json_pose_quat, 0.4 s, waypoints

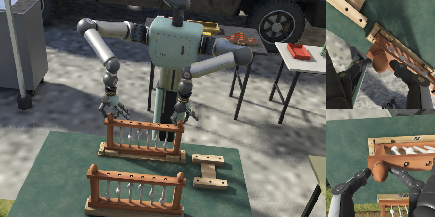R 513 -248 1047, -1 0 -100, -20 98 0, 37, tips 0 -28 145, 23 99 132, 0 26 147, -23 100 132. L 446 135 1048, 0 0 -100, 67 -74 0, 36, tips 0 28 145, 23 -100 132, 0 -26 146, -23 -98 133. Base. Camera 1975 270 2199, -81 -13 -57, -22 97 9
{"right": {"position": [0.513, -0.248, 1.047], "rotation": [0.003, 0.103, -0.995, 0.000], "gripper": 0.037, "thumb": [0.000, -0.028, 0.145], "index": [0.023, 0.099, 0.132], "middle": [0.000, 0.026, 0.147], "ring": [-0.023, 0.100, 0.132]}, "left": {"position": [0.446, 0.135, 1.048], "rotation": [0.002, 0.932, 0.362, 0.001], "gripper": 0.036, "thumb": [0.000, 0.028, 0.145], "index": [0.023, -0.100, 0.132], "middle": [0.000, -0.026, 0.146], "ring": [-0.023, -0.098, 0.133]}, "base": [0.000, 0.000, 0.000]}

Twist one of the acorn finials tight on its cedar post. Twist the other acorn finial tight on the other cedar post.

{"right": {"position": [0.514, -0.248, 1.047], "rotation": [-0.001, 0.554, -0.832, 0.000], "thumb": [0.000, -0.029, 0.145], "index": [0.023, 0.103, 0.129], "middle": [0.000, 0.027, 0.147], "ring": [-0.023, 0.103, 0.129]}, "left": {"rotation": [0.000, 0.653, 0.757, 0.001], "index": [0.023, -0.102, 0.129], "middle": [0.000, -0.027, 0.146], "ring": [-0.023, -0.103, 0.129]}}
